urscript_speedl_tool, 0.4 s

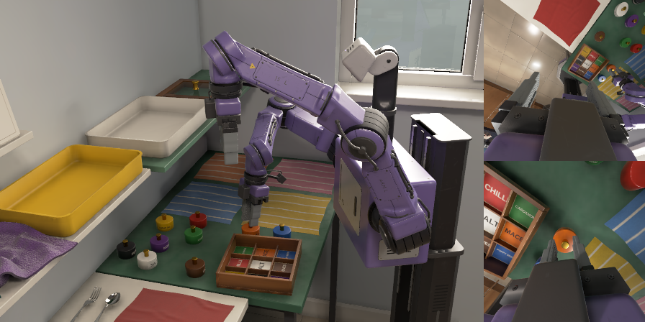R -5 870 1494, -15 98 -9, -54 0 84, 33. L -45 478 1128, 0 100 0, -11 0 99, 94. Base. Camera 1709, -1 41 91, 100 3 0

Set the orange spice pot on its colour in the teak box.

speedl(in_tool([-0.004, 0.001, 0.026, 0.00, 0.00, 0.01]), a=5) # right
rq_move(166) # right
speedl(in_tool([0.000, 0.000, 0.000, 0.00, 0.00, 0.00]), a=5) # left
rq_move(0) # left
set_base([0.000, 0.000, 0.000])
